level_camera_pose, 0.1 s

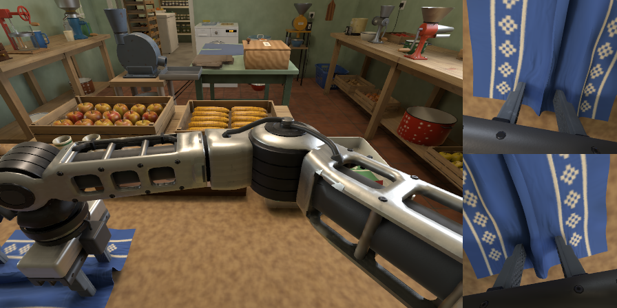R -225 371 190, -1 100 0, 1 0 100, 44. L -407 371 188, 0 100 0, -1 0 -100, 42. Base. Head -12 35. Camera 1164, 0 57 82, 100 0 0
R444593298499600500501500600044 L398593297500600500499500400042 B500500500 E500500

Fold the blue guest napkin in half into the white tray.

R444594298499600500501500600084 L398593297501600499499499400077 E501500
